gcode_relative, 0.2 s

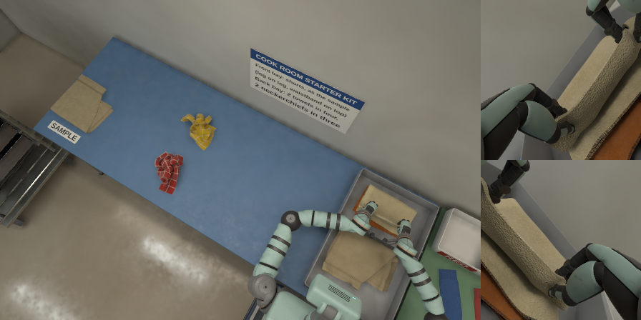R 707 -188 77, 28 0 -96, 96 8 28, 1, tips 9 26 104, 18 39 104, 3 42 107. L 708 -32 78, 29 0 -96, -94 18 -28, 0, tips 14 -29 104, 19 -42 105, 3 -41 107. Base. Camera 118 278 1707, 28 19 -94, 51 -86 -2

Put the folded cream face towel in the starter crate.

T1 G91 G1 X-4.1 Y0.5 Z-3.6 A0.0 B-1.3 C-0.1 S0.0
T2 G91 G1 X-3.1 Y0.6 Z-4.4 A-0.1 B-1.3 C0.0 S0.0
